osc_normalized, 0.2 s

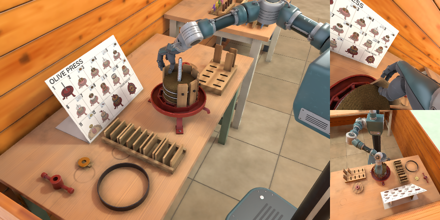R 646 129 193, 2 1 -100, 100 6 2, 22, tips 15 28 125, 24 65 126, 6 65 125, -10 40 62, -22 40 55. Base. Camera -67 821 838, 54 -52 -67, -69 -73 1

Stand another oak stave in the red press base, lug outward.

[-0.002, -0.004, 0.004, 0.000, 0.000, 0.000, 0.54, 0.000, 0.000, 0.000, -0.006, -0.001, 0.000, 0.000, 0.000, 0.000, 0.000, 0.000, 0.000, -0.003, 0.001, 0.023, 0.000, 0.000, 0.000]
